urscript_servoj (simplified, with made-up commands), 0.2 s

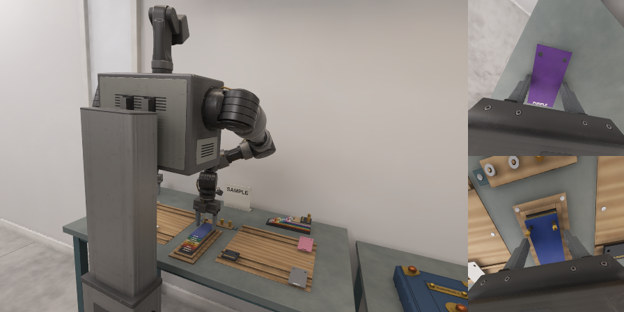R joints 70 -2 -122 110 -67 -29 18, 292 -41 905, 0 0 -100, 5 -100 0, 68. L joints 71 39 -124 52 -43 14 -42, 540 496 862, 0 0 -100, 42 -91 0, 57. Torso joints 933. Base. Camera -576 -549 1437, 89 41 -21, 43 -90 7
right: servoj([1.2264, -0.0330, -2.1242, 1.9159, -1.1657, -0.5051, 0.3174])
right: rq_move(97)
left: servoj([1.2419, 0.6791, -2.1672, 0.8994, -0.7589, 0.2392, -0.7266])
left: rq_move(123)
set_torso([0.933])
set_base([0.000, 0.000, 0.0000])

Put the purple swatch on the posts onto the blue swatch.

right: servoj([1.2713, -0.0166, -2.1017, 1.9844, -1.1972, -0.4847, 0.3655])
left: servoj([1.2979, 0.7287, -2.1515, 1.0248, -0.7988, 0.1806, -0.6996])
left: rq_move(145)
set_base([0.000, 0.000, -0.0006])
